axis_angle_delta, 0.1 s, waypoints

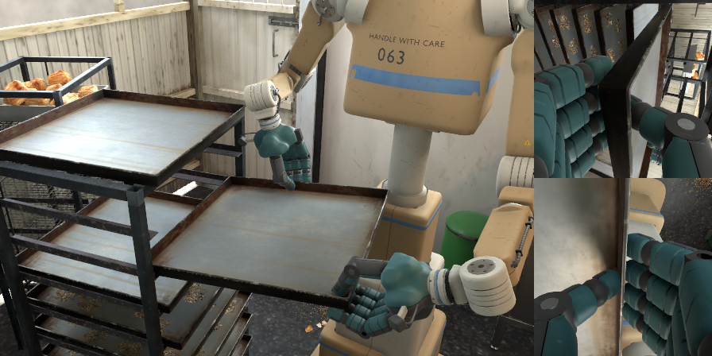R 135 -295 974, -19 27 -95, -97 -21 13, 0, tips 0 -15 179, 43 10 183, 14 10 183, -14 10 183, -43 10 183. L 515 37 985, 2 -91 -42, 3 -42 91, 0, tips 0 2 176, 43 -21 183, 14 -21 183, -14 -21 183, -43 -21 183. Camera 1223 301 1594, -76 -47 -44, -53 85 0

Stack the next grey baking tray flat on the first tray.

right position: -0.2 0.4 1.0; rotation: -0.66 -0.27 -0.70 0.6; thumb: 0.0 2.1 -1.0; index: 0.0 -0.9 -0.4; middle: 0.0 -0.9 -0.4; ring: 0.0 -0.9 -0.4; little: 0.0 -0.9 -0.4
left position: -0.3 0.5 0.6; rotation: -0.97 -0.23 0.03 7.0; thumb: 0.0 -0.7 -0.3; index: 0.0 1.0 -0.3; middle: 0.0 0.8 -0.3; ring: 0.0 1.0 -0.3; little: 0.0 1.0 -0.3
